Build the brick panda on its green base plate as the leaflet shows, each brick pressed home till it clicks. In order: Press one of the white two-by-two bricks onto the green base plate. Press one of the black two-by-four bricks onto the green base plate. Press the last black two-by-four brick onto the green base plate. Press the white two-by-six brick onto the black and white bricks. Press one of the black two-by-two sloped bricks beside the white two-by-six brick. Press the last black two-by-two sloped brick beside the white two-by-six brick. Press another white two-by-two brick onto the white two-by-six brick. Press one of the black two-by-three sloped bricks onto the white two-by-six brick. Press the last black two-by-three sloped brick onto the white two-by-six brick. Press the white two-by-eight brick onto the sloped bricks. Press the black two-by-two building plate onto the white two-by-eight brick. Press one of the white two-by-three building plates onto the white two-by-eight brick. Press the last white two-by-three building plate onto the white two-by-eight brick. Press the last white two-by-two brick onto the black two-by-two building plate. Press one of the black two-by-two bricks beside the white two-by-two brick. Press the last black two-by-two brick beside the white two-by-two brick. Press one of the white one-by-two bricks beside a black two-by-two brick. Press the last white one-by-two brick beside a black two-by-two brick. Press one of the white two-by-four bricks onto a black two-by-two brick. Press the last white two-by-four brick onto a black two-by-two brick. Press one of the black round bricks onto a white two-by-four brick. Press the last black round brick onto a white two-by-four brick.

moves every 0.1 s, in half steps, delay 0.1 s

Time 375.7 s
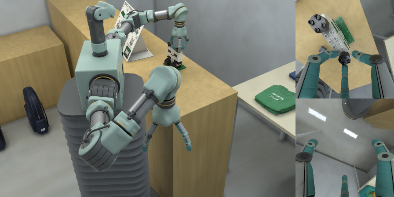C537 R505691447500600500588500548142t500418647i571541647m429541647e455668413 L535739695498600500587502549044t500531647i525485646m474485647e467692699

L419440487
L392458484i503498500
L381472482
L377482483
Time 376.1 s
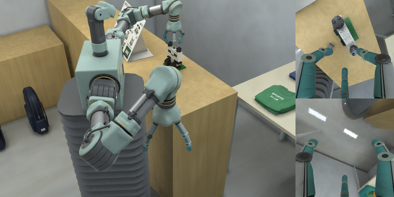C537 R505691447500600500588500548142t500418647i571541647m429541647e455668413 L524729694498600501587501549069t500543647i537479646m464479647e457687701

L377486480
L377486480
L380486481
L388490482e388478482
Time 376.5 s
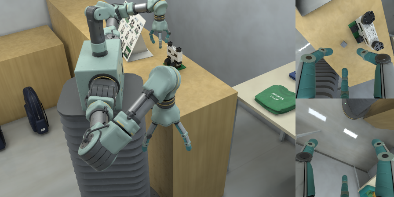C537 R505691447500600500588500548142t500418647i571541647m429541647e455668413 L504726691499600501587501549069t500543647i537479646m463479647e437681702

L402494484e404490480
L425506488
L447514491
L470514497
